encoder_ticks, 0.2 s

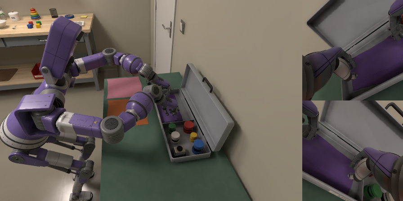R joints 122 27 -82 79 -128 70 -125, 705 -88 849, 7 0 -100, 100 0 7, 16, tips 15 31 124, 24 62 125, 6 62 125, -10 40 66. L joints 130 28 -95 78 59 -64 59, 708 95 849, 7 0 -100, -100 0 -7, 17, tips 15 -31 124, 24 -63 125, 6 -63 125, -10 -40 66. Torso joints 262. Base. Camera 456 -856 1613, 13 76 -64, 99 -17 0
3441,2356,1114,2944,596,2847,630,16,15,31,124,24,62,125,6,62,125,-10,40,66,3528,2364,972,2939,2722,1325,2725,17,15,-31,124,24,-63,125,6,-63,125,-10,-40,66,262,0,0,2048

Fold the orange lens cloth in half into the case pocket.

3465,2367,1124,2985,612,2886,642,36,15,19,124,24,74,125,6,74,125,-10,40,66,3554,2385,983,2982,2738,1292,2729,37,15,-19,124,24,-74,125,6,-75,125,-10,-41,66,261,0,0,2048
